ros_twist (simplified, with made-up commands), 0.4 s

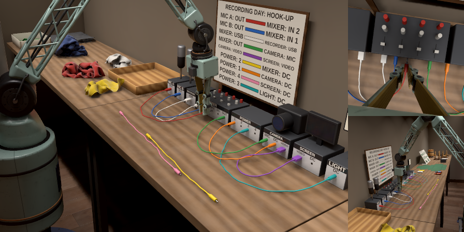R 776 -8 54, 10 2 -99, 22 -98 0, 12. Base. Camera 106 -1404 686, 33 86 -40, 94 -35 1

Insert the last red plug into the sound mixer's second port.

twist: {linear: {x: 0.024, y: 0.005, z: -0.001}, angular: {x: 0.00, y: 0.00, z: 0.00}}
gripper: {position: 0.003}
cmd_vel: {linear: {x: 0.000, y: 0.000}, angular: {z: 0.000}}
